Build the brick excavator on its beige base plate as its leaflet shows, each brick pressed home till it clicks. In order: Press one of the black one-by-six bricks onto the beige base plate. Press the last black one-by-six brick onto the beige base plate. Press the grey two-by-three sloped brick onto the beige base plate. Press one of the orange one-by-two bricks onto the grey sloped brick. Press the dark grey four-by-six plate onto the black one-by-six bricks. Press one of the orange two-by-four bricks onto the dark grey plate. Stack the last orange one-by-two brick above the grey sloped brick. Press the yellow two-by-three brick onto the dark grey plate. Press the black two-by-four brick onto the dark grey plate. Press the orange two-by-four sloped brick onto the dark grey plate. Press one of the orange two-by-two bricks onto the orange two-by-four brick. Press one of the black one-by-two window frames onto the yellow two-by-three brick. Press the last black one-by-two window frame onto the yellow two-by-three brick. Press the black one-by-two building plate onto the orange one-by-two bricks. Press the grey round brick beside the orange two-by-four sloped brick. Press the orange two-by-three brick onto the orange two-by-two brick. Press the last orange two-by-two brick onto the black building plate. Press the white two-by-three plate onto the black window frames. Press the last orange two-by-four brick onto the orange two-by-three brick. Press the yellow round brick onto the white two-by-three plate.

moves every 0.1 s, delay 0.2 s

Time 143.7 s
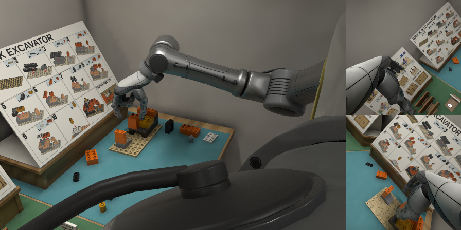C530 R467621455500600500400500505032t513517634i516584635m506547579r489544570e573587425 L416553350500600500577500437104t509510633i525388635m506387635r489387631e414552262

R497499461499481500500
R498500461499481500500
R498500461500481500500
R497500460500481500500
R497501460499481500500
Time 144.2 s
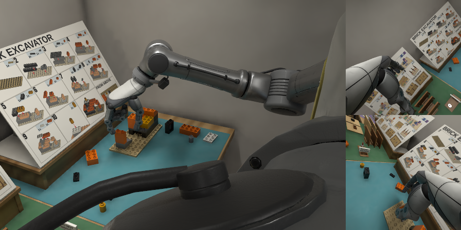C530 R465621435500600500405500470032t513517634i517584635m506547580r489544572e572587425 L415553350500600500577500437104t509510633i525388635m506387635r489387631e414552262

R497502461499481500500
R498502462499481499500
R498502463500481500500
R498503464500481500500
R498505467499481500500
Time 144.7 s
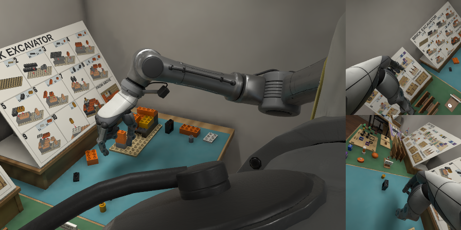C530 R463622414500600500421500439032t513517634i517584635m506547580r489544572e566587424 L415553350500600500577500437104t509510633i525388635m506387635r489387631e414552262

R498506470499481500500
R499507476500483500500
R500507484500487500500
R500507490499491500500
R500507496500494500500
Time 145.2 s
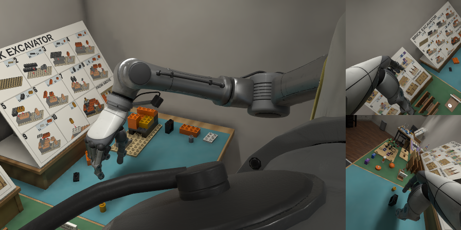C530 R462626399500600501445500416032t513517634i517584635m506547580r489544572e559587422 L415553350500600500577500437104t509510633i525388635m506387635r489387631e414552262

R501506499
R501504499
R501502500
R501500500
hold
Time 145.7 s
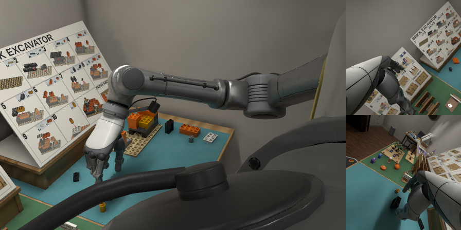C530 R462629397500600500452500412032t513517634i517584635m506547580r489544572e558588421 L415553350500600500577500437104t509510633i525388635m506387635r489387631e414552262

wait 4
R502500500
hold
hold
hold
R500505499t501502500i500497500
R500510498t501504500i500495500
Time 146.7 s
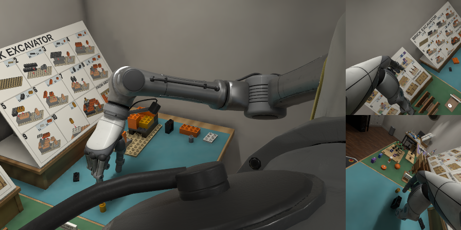C530 R462630398500600500451500413032t513517634i517584635m506547580r489544572e558588421 L415553350500600500577500437104t509510633i525388635m506387635r489387631e414552262

R500512498
R500510499t501503500i500496500
R501507500500501500500t501503500i500496500
R501505500i499496500
R501502500500500500500t500503500i499496500
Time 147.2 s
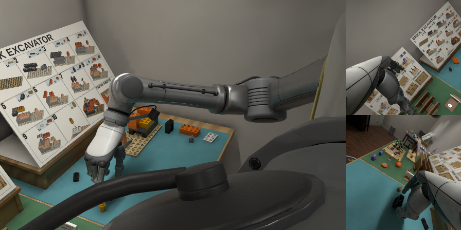C530 R461635397500600500451500413026t514521634i517579635m506547580r489544572e558590419 L415553350500600500577500437104t509510633i525388635m506387635r489387631e414552262

Rt501503500i500495500
Ri500495500
Rt500503501i500495500
Rt500503501i500495500
Rt500504500i500495500
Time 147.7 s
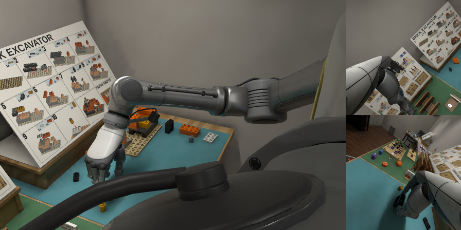C530 R462636397500600500451500413018t514525634i516573636m507547580r489544572e558590419 L415553350500600500577500437104t509510633i525388635m506387635r489387631e414552262

Rt501507498i501493498r500500499
Rt502521494i503479493m500500498r500500497
Rt504533488i506467486m500500496
Rt504537485i507465483r500500497
Rt504537485i507464483m500500497r500500497
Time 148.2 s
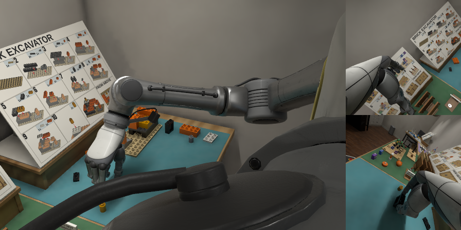C530 R462636397500600500451500413014t515528634i516570635m507547579r489544570e558590419 L415553350500600500577500437104t509510633i525388635m506387635r489387631e414552262

Rt504537486m500500497r500500497
Rt504536486m500500497r500500497
Rt504537486m500500497r500501497
Rt504537485m500500497r500501497
R501498499t504537485m500500497r500501497
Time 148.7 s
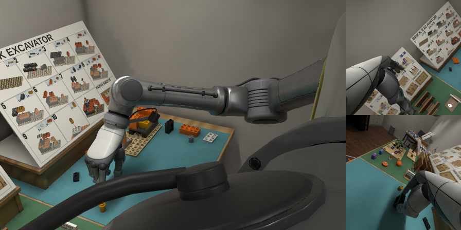C530 R462636397500600500451500413014t515528634i517569635m507547573r489544565e558590419 L415553350500600500577500437104t509510633i525388635m506387635r489387631e414552262

R501492499500501500500t504537485m500500497r500501497
R501485501500502500500t504537485m500501497
R502479505500506500500t504537486r500501499
R503476510500510500500t504536486m500501499r500501499
R506475519500514500500t504537486
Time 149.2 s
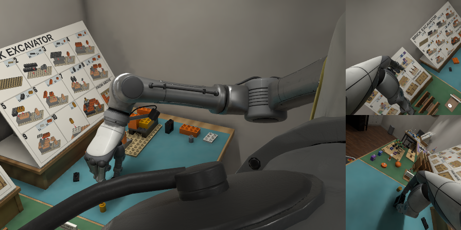C530 R462632398500600500449500414014t515528634i517569635m507548569r489545561e559588421 L415553350500600500577500437104t509510633i525388635m506387635r489387631e414552262

R507476527500517500500t504537485
R508479532500519500500t504537485
R509483535500519500500t504537485e515497506
R509486538500519500500t504537485
R509488539500519500500t504537485
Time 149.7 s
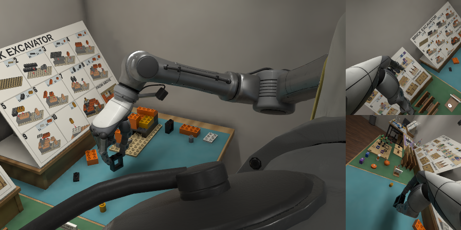C530 R465620411500600500426500433014t515528634i517569635m507548568r489546560e568586425 L415553350500600500577500437104t509510633i525388635m506387635r489387631e414552262

R510490540501519500500t504537486
R510491540501519499500t504537486
R510492540501519499500t504537485
R510494541501518500500t504537485
R509495540501518500500t504537485
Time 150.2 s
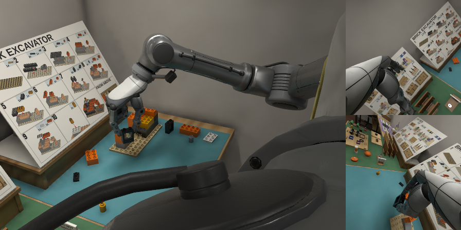C530 R470614433501600500407501463014t515528634i517569635m507548568r489546560e576583428 L415553350500600500577500437104t509510633i525388635m506387635r489387631e414552262

R509496540501519500500t504537485
R509496540501519500500t504537485
R509497539501519500500t504537486
R509498537501519500500t504537486
R509500535501519499500t504537485
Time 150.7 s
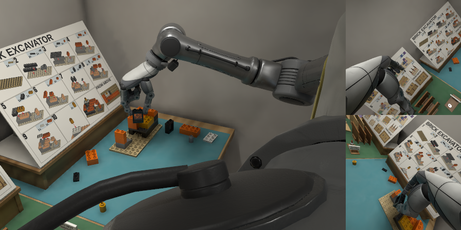C530 R475612455502600499400502497014t515528634i517569635m507548568r489546560e580581430 L415553350500600500577500437104t509510633i525388635m506387635r489387631e414552262

R508501533501519499500t504537485
R506501529501518500500t504537485
R505501520501516500500t504537486
R503502511501513500500t504537486
R501506504501507500500t504537485
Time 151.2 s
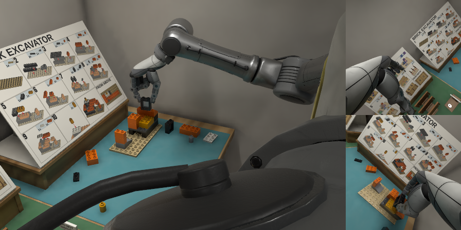C530 R479613473502600499405502531014t515528634i517569635m507548568r489546560e580581430 L415553350500600500577500437104t509510633i525388635m506387635r489387631e414552262

R500509500t504537485
R501506499t504537485
Rt504537486
Rt504537486
R500499498t504537485
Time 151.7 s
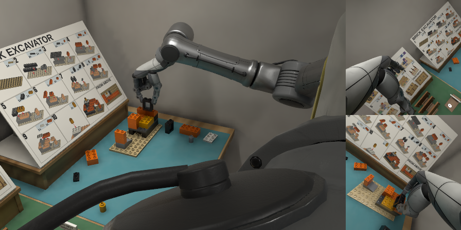C530 R480616475502600499408502540014t515528634i517569635m507548568r489546560e580583429 L415553350500600500577500437104t509510633i525388635m506387635r489387631e414552262

Rt504537485
Rt504537485
Rt504537486
R500499499t504537486
Rt504537485
R500498498t504537485
Rt504537485
Rt504537486
